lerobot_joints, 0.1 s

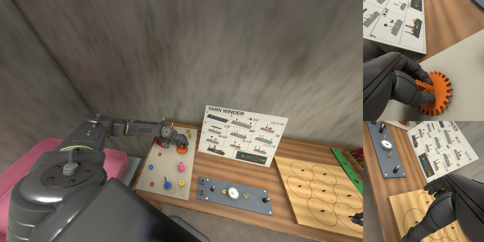R joints -29 77 23 94 111 -65 -66, 400 -462 209, 0 0 -100, 58 82 0, 81, tips 13 -10 103, 18 89 104, 3 90 105, -11 90 102, -24 88 86. L joints 51 56 -87 87 91 -26 -34, 486 238 34, 0 0 -100, -60 80 0, 13, tips 13 -25 105, 20 -49 106, 5 -52 106, -8 -34 56, -18 -33 50. Torso joints 809. Base. Camera 123 39 700, 61 34 -72, 49 -87 0
{"right_j1.pos": -29.5, "right_j2.pos": 76.8, "right_j3.pos": 23.0, "right_j4.pos": 93.7, "right_j5.pos": 111.5, "right_j6.pos": -65.3, "right_j7.pos": -65.6, "right_grip.pos": 100, "right_thumb_x.pos": 12.6, "right_thumb_y.pos": -10.5, "right_thumb_z.pos": 103.3, "right_index_x.pos": 17.7, "right_index_y.pos": 89.1, "right_index_z.pos": 104.2, "right_middle_x.pos": 3.3, "right_middle_y.pos": 89.7, "right_middle_z.pos": 105.3, "right_ring_x.pos": -10.5, "right_ring_y.pos": 90.0, "right_ring_z.pos": 102.1, "right_little_x.pos": -23.7, "right_little_y.pos": 87.9, "right_little_z.pos": 85.7, "left_j1.pos": 50.5, "left_j2.pos": 56.1, "left_j3.pos": -86.8, "left_j4.pos": 87.2, "left_j5.pos": 90.5, "left_j6.pos": -25.8, "left_j7.pos": -34.1, "left_grip.pos": 16, "left_thumb_x.pos": 12.9, "left_thumb_y.pos": -24.9, "left_thumb_z.pos": 104.7, "left_index_x.pos": 20.4, "left_index_y.pos": -48.9, "left_index_z.pos": 106.0, "left_middle_x.pos": 5.4, "left_middle_y.pos": -51.8, "left_middle_z.pos": 105.8, "left_ring_x.pos": -8.3, "left_ring_y.pos": -34.1, "left_ring_z.pos": 55.9, "left_little_x.pos": -17.8, "left_little_y.pos": -32.8, "left_little_z.pos": 50.3, "t1.pos": 808.8, "forward.pos": 0.0, "left.pos": 0.0, "turn_left.pos": 0.0}

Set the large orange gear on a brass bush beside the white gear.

{"right_j1.pos": -29.5, "right_j2.pos": 76.7, "right_j3.pos": 23.0, "right_j4.pos": 93.7, "right_j5.pos": 111.5, "right_j6.pos": -65.3, "right_j7.pos": -65.6, "right_grip.pos": 100, "right_thumb_x.pos": 12.5, "right_thumb_y.pos": -10.3, "right_thumb_z.pos": 103.3, "right_index_x.pos": 17.8, "right_index_y.pos": 89.0, "right_index_z.pos": 104.3, "right_middle_x.pos": 3.3, "right_middle_y.pos": 89.6, "right_middle_z.pos": 105.3, "right_ring_x.pos": -10.6, "right_ring_y.pos": 89.9, "right_ring_z.pos": 102.2, "right_little_x.pos": -23.7, "right_little_y.pos": 87.8, "right_little_z.pos": 85.8, "left_j1.pos": 50.5, "left_j2.pos": 56.1, "left_j3.pos": -86.8, "left_j4.pos": 87.2, "left_j5.pos": 90.5, "left_j6.pos": -25.8, "left_j7.pos": -34.1, "left_grip.pos": 0, "left_thumb_x.pos": 12.9, "left_thumb_y.pos": -26.0, "left_thumb_z.pos": 104.5, "left_index_x.pos": 20.3, "left_index_y.pos": -43.3, "left_index_z.pos": 105.8, "left_middle_x.pos": 5.4, "left_middle_y.pos": -50.0, "left_middle_z.pos": 105.0, "left_ring_x.pos": -9.1, "left_ring_y.pos": -34.0, "left_ring_z.pos": 55.3, "left_little_x.pos": -17.2, "left_little_y.pos": -32.4, "left_little_z.pos": 49.8, "t1.pos": 808.8, "forward.pos": 0.1, "left.pos": 0.0, "turn_left.pos": 0.0}
